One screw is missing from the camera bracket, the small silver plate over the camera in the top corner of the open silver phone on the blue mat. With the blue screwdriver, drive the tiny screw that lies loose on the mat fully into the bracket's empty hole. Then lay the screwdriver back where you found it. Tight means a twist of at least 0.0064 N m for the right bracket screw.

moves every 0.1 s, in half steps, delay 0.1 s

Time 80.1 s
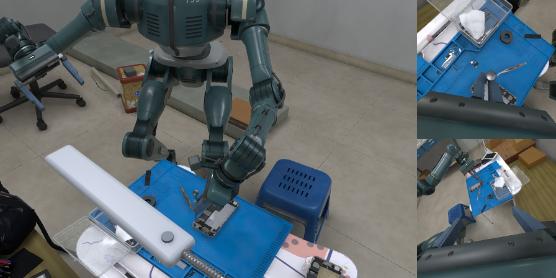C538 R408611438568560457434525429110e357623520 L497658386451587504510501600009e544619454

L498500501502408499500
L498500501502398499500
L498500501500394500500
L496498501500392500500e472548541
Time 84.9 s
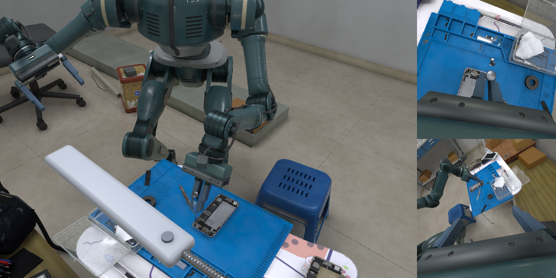C538 R408611438568560457434525429110e357623520 L496660386474587459416501555009e544639471

L499500498500556500500
L500500500500556500500
L502500499500556500500
L502500499500556500500
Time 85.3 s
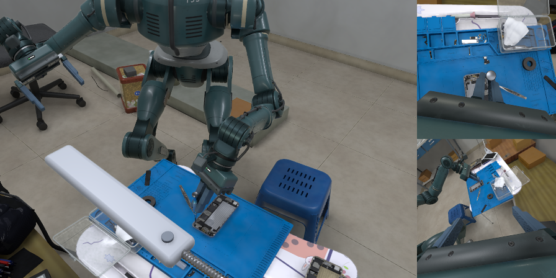C538 R408611438568560457434525429110e357623520 L496660386461587471441501580009e548635467

L502500499500556500500
L500500500500554500500
L500500500500552500500
L498500501500552500500
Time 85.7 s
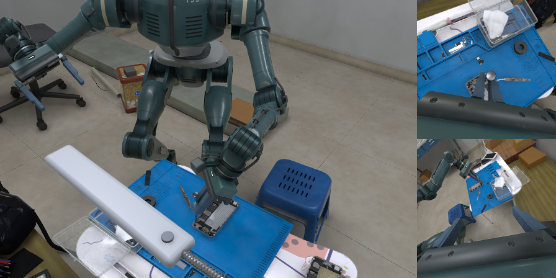C538 R408611438568560457434525429110e357623520 L497660386453587488476500597009e548628461

L499500498498546501500
L499500498498540501500
L500500500500534500500
L500500500500528500500
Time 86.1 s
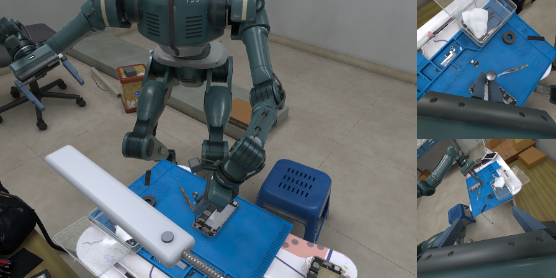C538 R408611438568560457434525429110e357623520 L496660386451587506513500599009e544621455

L502500499500520500500
L500500500500514500500
L500496500
L500492500499500498500
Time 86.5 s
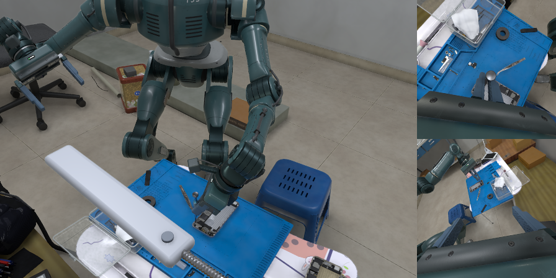C538 R408611438568560457434525429110e357623520 L496660386452587513527500596009e541615452

L500490500499484498500
L500492500500464500500
L500496500501442502500
L500498500500424500500
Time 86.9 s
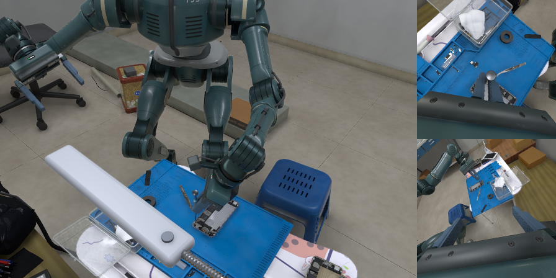C538 R408611438568560457434525429110e357623520 L497658386452587507515500599009e543619454

L501500502500408500500
L499500502500398500500
L498500501501392502500
L496498501500392500500
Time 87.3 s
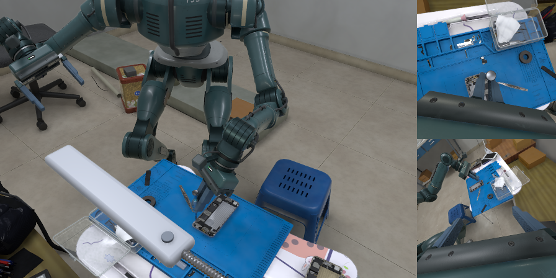C538 R408611438568560457434525429110e357623520 L497658386457588477454501589009e549631465

L496500501500392500500
L498500501500392500500
L498500501500392500500
L498500501500392500500
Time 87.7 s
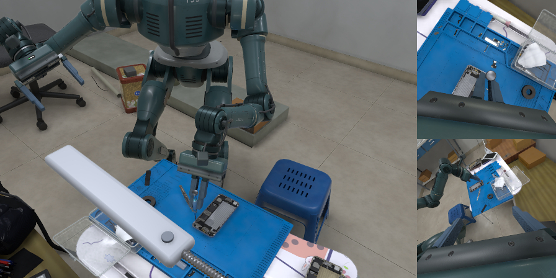C538 R408611438568560457434525429110e357623520 L496658386490587452403501523009e542639470

L500500500500392500500
L500500500500392500500
L500500500499392498500
L498500501499396498500
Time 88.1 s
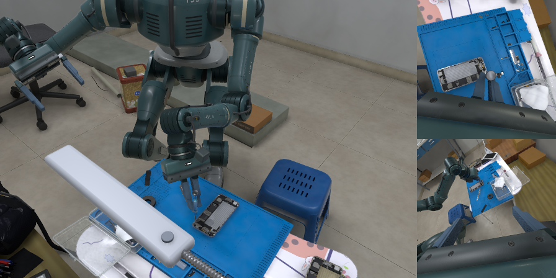C538 R408611438568560457434525429110e357623520 L496658386522587456410501457009e524637469

L500502500500408500500
L499502498500424500500
L501504498500444500500
L499502498498462501500
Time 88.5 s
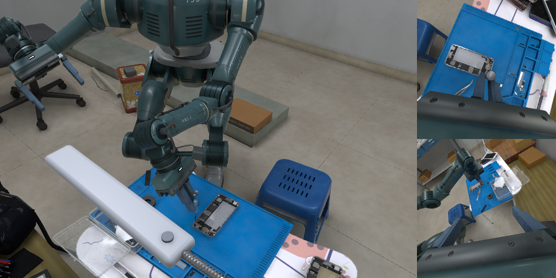C538 R408611438568560457433525430110e357623520 L495659386546587482460502408009e508624462

L502504499498480501500
L500504500500492500500
L500506500
L499506498
